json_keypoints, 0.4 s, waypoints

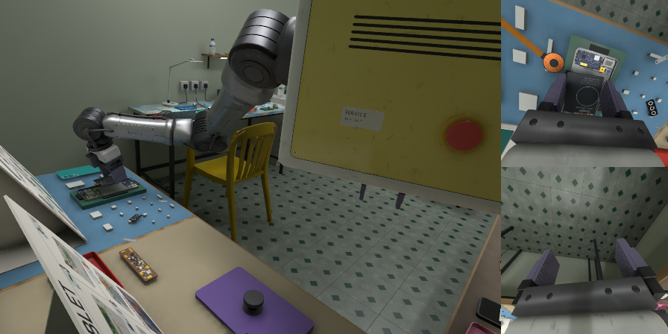R 448 -35 908, 0 0 -100, 0 -100 0, 94. L 145 726 908, 30 -8 -95, -25 -97 0, 57. Base. Camera -499 28 1310, 87 34 -37, 40 -91 9
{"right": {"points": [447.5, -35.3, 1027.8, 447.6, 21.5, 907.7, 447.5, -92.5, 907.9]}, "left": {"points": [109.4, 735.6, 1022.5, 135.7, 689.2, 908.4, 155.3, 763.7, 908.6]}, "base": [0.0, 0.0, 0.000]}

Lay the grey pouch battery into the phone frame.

{"right": {"points": [447.4, -34.9, 1028.0, 447.5, 22.0, 908.0, 447.5, -92.0, 908.0]}, "left": {"points": [109.7, 728.3, 1020.5, 131.6, 681.3, 906.4, 157.5, 748.6, 906.4]}, "base": [0.0, 0.1, 0.000]}
